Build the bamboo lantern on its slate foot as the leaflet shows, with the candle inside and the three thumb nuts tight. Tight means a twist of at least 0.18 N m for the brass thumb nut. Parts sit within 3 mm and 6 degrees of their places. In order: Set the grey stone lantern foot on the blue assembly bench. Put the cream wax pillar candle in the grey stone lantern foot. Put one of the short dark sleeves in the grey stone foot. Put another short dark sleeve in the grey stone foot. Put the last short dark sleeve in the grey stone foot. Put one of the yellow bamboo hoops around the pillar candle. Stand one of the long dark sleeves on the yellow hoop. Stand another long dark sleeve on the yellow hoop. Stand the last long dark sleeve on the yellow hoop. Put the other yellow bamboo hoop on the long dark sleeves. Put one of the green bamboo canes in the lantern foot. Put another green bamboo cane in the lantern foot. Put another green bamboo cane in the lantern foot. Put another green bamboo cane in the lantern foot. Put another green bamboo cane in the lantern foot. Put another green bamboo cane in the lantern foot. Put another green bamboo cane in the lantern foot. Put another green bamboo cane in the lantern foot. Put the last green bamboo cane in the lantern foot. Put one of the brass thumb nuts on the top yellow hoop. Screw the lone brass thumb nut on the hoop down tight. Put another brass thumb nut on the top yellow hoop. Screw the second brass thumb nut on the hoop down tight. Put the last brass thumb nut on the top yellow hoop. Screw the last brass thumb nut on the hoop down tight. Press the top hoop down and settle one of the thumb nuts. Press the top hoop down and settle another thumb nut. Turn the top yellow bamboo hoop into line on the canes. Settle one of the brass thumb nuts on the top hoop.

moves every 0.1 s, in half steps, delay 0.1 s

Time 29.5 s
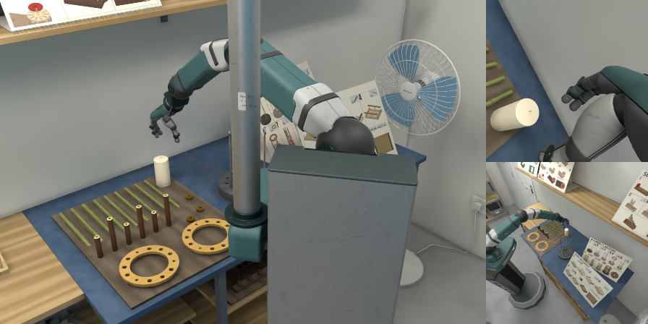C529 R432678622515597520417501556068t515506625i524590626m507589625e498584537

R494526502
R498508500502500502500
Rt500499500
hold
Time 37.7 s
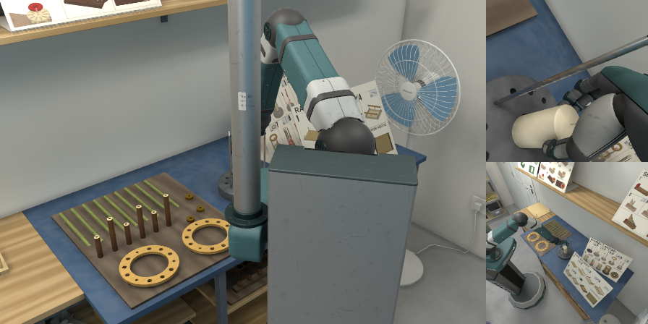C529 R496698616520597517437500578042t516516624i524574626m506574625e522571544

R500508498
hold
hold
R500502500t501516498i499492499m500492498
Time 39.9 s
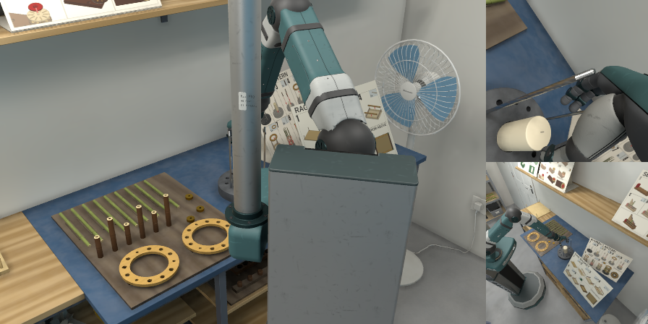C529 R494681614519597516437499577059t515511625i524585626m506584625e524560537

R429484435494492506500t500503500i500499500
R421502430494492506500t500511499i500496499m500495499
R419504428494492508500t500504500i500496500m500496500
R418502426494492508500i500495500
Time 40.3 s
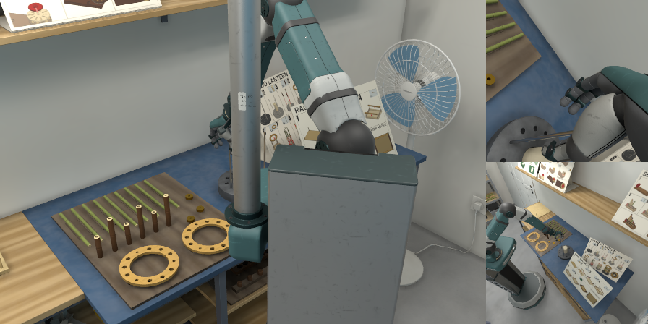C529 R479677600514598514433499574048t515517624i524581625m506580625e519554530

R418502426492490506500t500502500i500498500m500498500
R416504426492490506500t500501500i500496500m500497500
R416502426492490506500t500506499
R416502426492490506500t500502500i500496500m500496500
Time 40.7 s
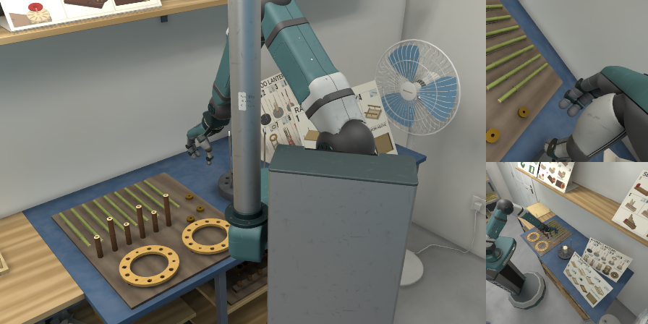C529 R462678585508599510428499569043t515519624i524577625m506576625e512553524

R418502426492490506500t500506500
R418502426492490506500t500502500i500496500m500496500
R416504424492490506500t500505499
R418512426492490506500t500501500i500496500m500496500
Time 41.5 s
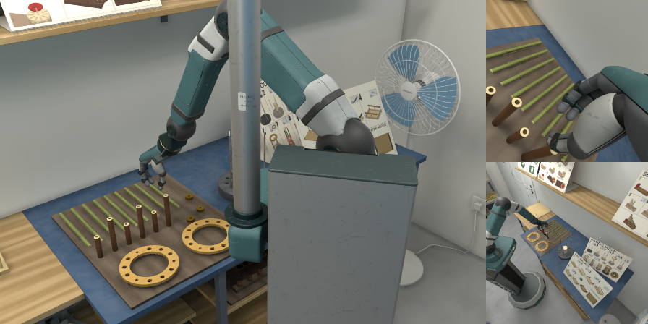C529 R432685557501600501420500560028t515526624i524569625m506569625e496557513

R492538492t500507499i500497500m500498500
R498520496t500498501i500501501m500501501
Ri500501500
hold
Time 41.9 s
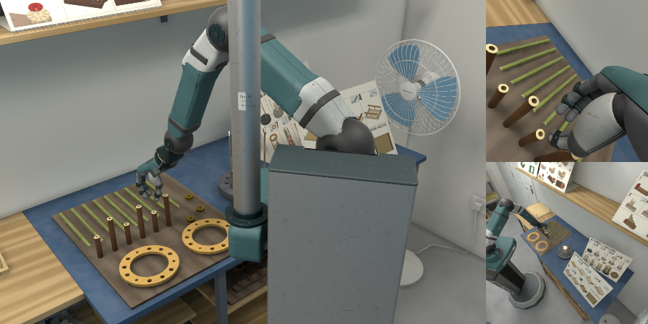C529 R430691555500600500420500559024t515529624i524567626m506568625e491563515

hold
R502520500
R502540500t500499500
R500556502
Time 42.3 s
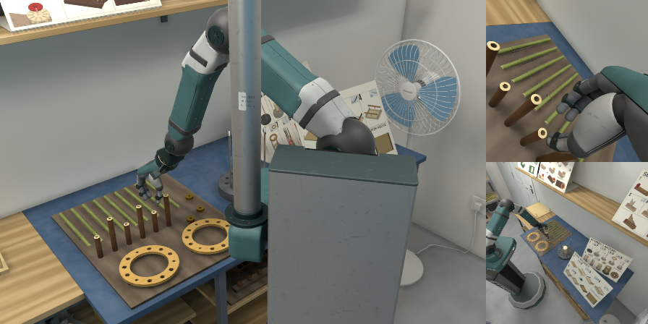C529 R430694555500600500420500559027t515526625i524568626m506569625e491564515

R498558502
R500548500
R502532500
R502516498
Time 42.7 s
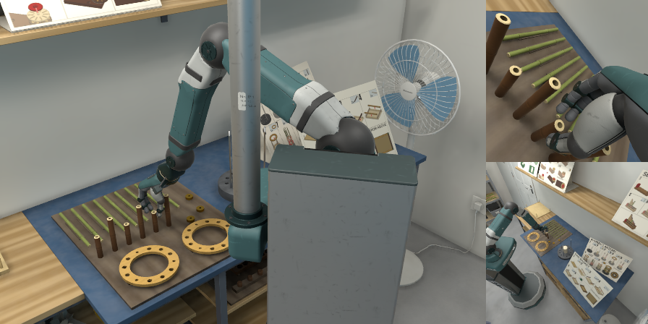C529 R430705556500600500420500559028t515525625i524568626m506569625e487572518

hold
R500500500
Rt500506500i500494500m500495500
hold
Ri500494500m500495500
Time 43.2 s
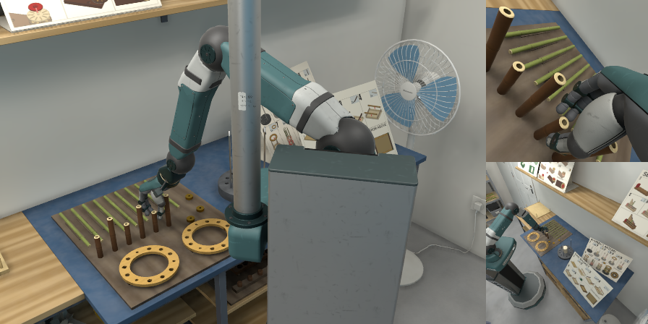C529 R430706555500600500420500559026t515526625i524567626m506568625e486574519

Rt500505500i500494500m500495500
Rt500505500i500494500m500495500
Ri500494500m500495500
Rt500505500i500494500m500495500
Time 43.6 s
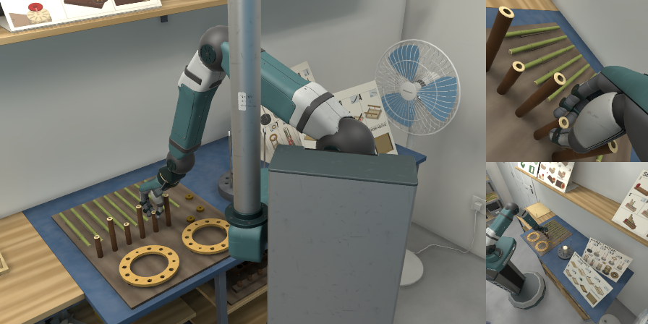C529 R430706555500600500420500559012t515533625i524559626m506561626e486574519

Rt500500499i500499500m500494500
Rt500505499i499498499m500499499
Rt501509497i499496498m500498498
Rm500500498
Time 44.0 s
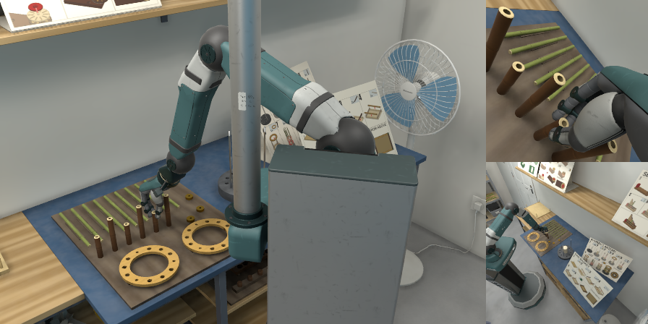C529 R430706555500600500420500559008t515533625i524556626m506557626e486574519

Rt501507498m500498499
hold
hold
R500486500m500497498
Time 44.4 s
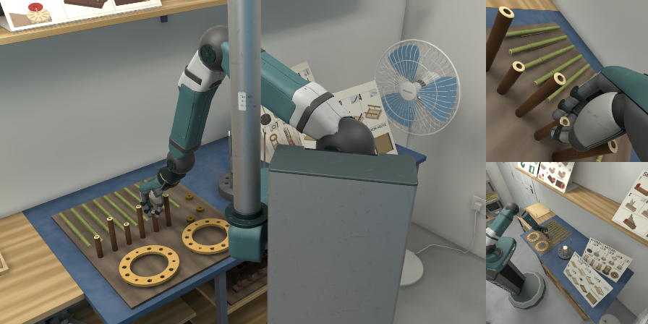C529 R430706555500600500420500559007t515536624i524556626m506559625e486574519

R500472500
R500462500t501507498
R502454500m500497499
R500434500
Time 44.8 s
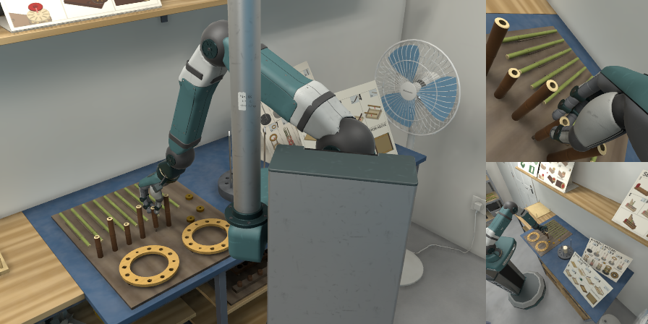C529 R430702555500600500420500559007t515536624i524556626m506558625e488570518

R502418502i499495498
R508404508500502500500
R517402519500506500500t501509497
R532414541500510498500
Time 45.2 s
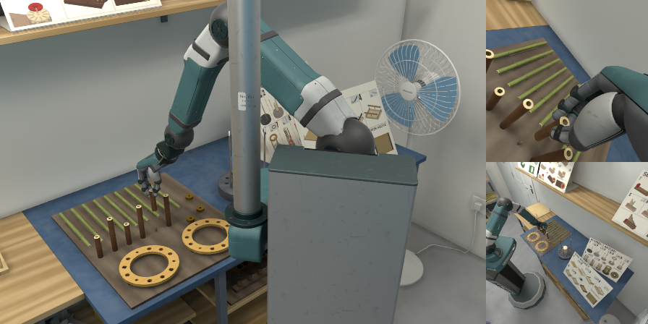C529 R431685556500600500420499560006t515536624i524556625m506558625e494558513

R549430560498514498500
R559446571500518500500m500496498
R566456577500520500500
R568462581500520498500
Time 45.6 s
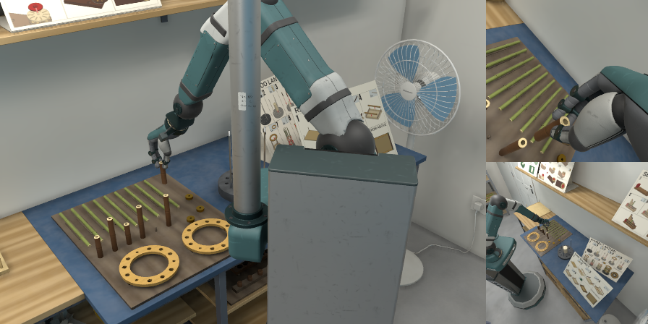C529 R439669567500600500426500568006t515536624i524556625m506558625e505549512

R568462583500520500500
R568462583500520500500
R570460583500520500500
R570460583500520500500
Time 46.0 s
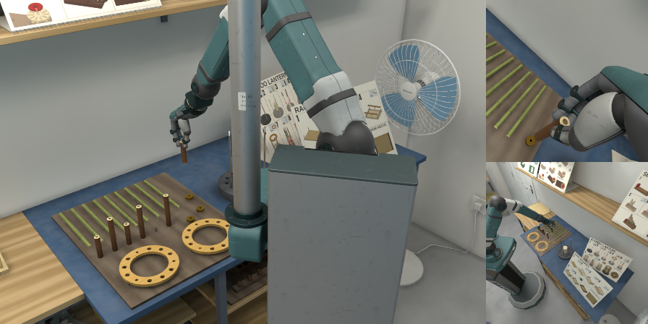C529 R453661584500600500437500578006t515536624i524556625m506558625e513546516

R570460583500518500500
R570462581500518500500t502508498i498494498
R570462581500518500500
R570460581500518500500
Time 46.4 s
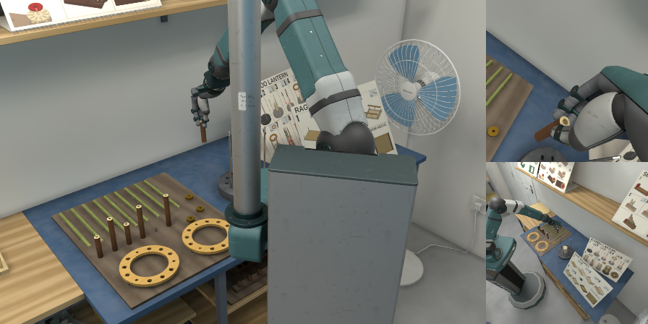C529 R467653601500600500449500586006t515536624i524556625m506558625e520545519

R570460581502516500500
R570462581502516500500
R570462581500516500500
R566464575500514500500
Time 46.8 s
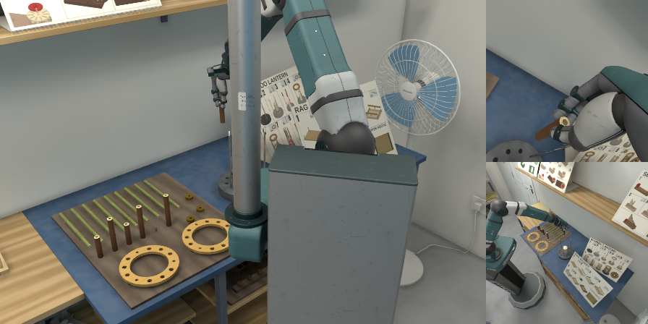C529 R481645618500600500460500592006t515536624i524556625m506558625e526546524

R557472565500512500500
R540492544500508500500
R525510527502504500500
R513514513502502500500
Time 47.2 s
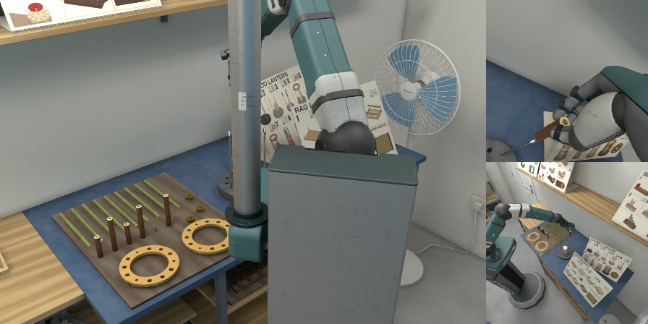C529 R492639631500600499469501595006t515536624i524556625m506558625e529549529

hold
hold
hold
R500502500
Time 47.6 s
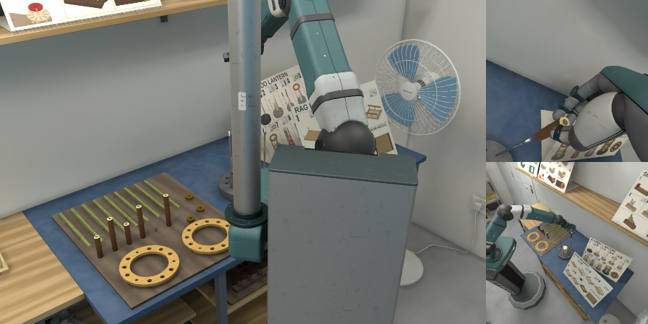C529 R493641633500600500470500595006t515536624i524556625m506558625e530551530

R500506500
R500510498
R500512498t503509497m500497499
R500512500
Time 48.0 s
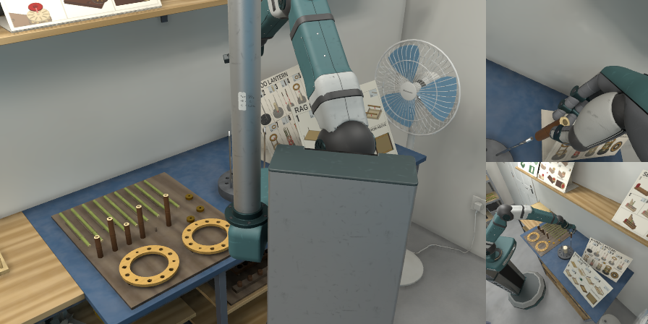C529 R493642633500600500470500595006t515536624i524556625m506558625e530551531

R500510500
R500510500
R500510500
R500512500
